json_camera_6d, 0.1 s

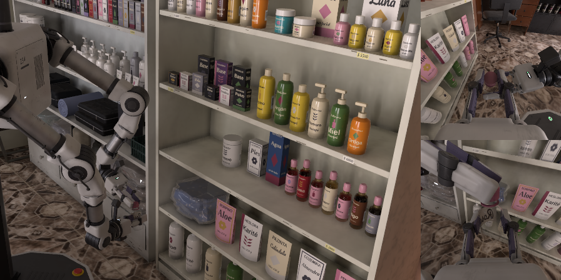R -271 292 1766, 48 -17 86, 87 4 -48, 40. L -284 229 1745, 69 58 -43, -65 25 -72, 26. Camera 1508, 4 -92 -38
{"right": {"position": [-0.271, 0.292, 1.766], "rotation": [-0.049, -0.986, -0.162, 0.874, 0.036, -0.484], "gripper": 0.040}, "left": {"position": [-0.284, 0.229, 1.745], "rotation": [0.307, -0.779, -0.548, -0.653, 0.246, -0.716], "gripper": 0.026}}

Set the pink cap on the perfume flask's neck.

{"right": {"position": [-0.271, 0.292, 1.766], "rotation": [-0.051, -0.985, -0.163, 0.874, 0.035, -0.485], "gripper": 0.029}, "left": {"position": [-0.284, 0.230, 1.746], "rotation": [0.308, -0.778, -0.548, -0.652, 0.247, -0.717], "gripper": 0.044}}
